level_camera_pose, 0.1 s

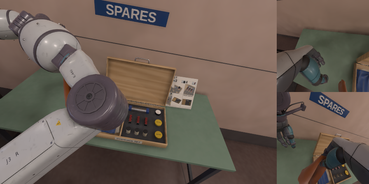R -337 421 631, -6 100 6, 63 -1 78, 0, tips 21 51 154, 30 63 155, 8 61 154. L -461 529 806, 39 83 -40, 48 -55 -68, 40, tips 21 -28 153, 30 -88 154, 6 -88 155. Base. Camera 928, 9 67 74, 99 -13 0
R416605408494600506563499578000t500500500i500500500m500500500 L385632451539583460548445432040t500500500i500500500m500500500 B500500500

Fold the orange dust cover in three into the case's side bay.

R415605407493600505555500584000t506541480i498473487m499487493 L380632451534585460540448424040t500501500
